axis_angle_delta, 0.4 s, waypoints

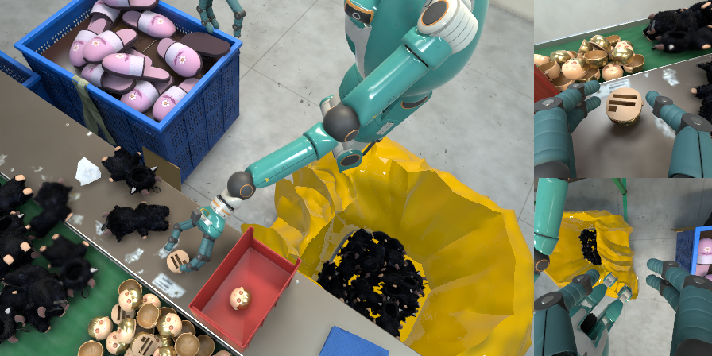R 523 86 1078, -9 30 -95, 68 -68 -28, 60, tips 0 -39 145, 12 38 147, -12 38 146. L 709 558 800, 75 52 -41, 49 -85 -18, 59, tips 0 39 146, 12 -37 147, -12 -37 147. Camera 616 922 1824, -14 -47 -87, -98 18 6

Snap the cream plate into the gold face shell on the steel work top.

right position: 0.1 -0.3 -0.1; rotation: 0.90 0.45 -0.01 0.2; gripper: 6.0; thumb: 0.0 0.0 0.0; index: 0.0 0.0 0.0; middle: 0.0 0.0 0.0
left position: 0.1 -0.3 -0.8; rotation: 0.96 0.25 0.09 0.1; gripper: 5.9; thumb: 0.0 0.0 0.0; index: 0.0 0.0 0.0; middle: 0.0 0.0 0.0
